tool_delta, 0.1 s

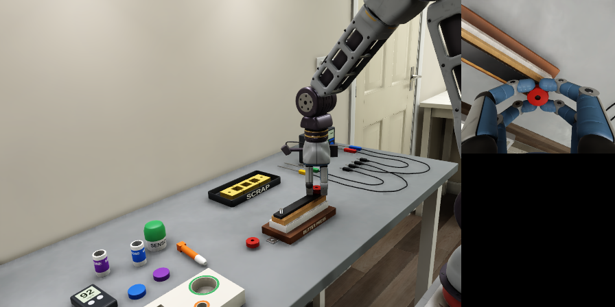R 201 423 924, 0 100 -1, 21 0 98, 5, tips 18 -11 130, 18 10 130, -18 10 130, -18 -10 130. Base. Camera 483, -2 30 95, 100 7 0

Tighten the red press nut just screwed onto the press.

R500500500500500557496t500502499i500498499m500498499r500503499 B500500500
